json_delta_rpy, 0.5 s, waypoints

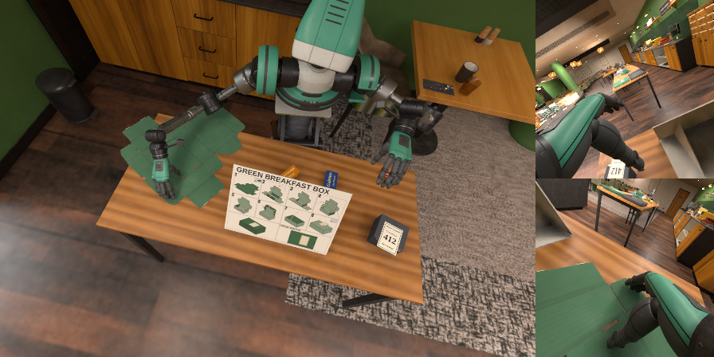R 487 -563 18, 7 29 -96, 100 -6 5, 96, tips 13 -11 123, 21 106 124, 3 105 125, -12 105 122, -28 104 102. L 557 158 351, 37 -29 -88, -90 14 -42, 96, tips 15 12 123, 21 -106 124, 4 -106 125, -12 -107 122, -28 -104 102. Base. Camera 1006 -244 1065, -48 6 -87, -3 100 9

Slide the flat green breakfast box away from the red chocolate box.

{"right": {"position": {"x": 15.2, "y": -31.0, "z": -9.1}, "rotation": {"roll": 0.5, "pitch": 0.6, "yaw": -12.3}, "grip": 0.91, "thumb": {"thumb_x": 2.6, "thumb_y": 3.3, "thumb_z": 0.8}, "index": {"index_x": 0.0, "index_y": -0.1, "index_z": 0.0}, "middle": {"middle_x": -2.0, "middle_y": -1.1, "middle_z": -0.1}, "ring": {"ring_x": -2.3, "ring_y": -0.6, "ring_z": -0.3}}, "left": {"position": {"x": 2.0, "y": -2.1, "z": -0.9}, "rotation": {"roll": 0.1, "pitch": 0.1, "yaw": 0.0}}}
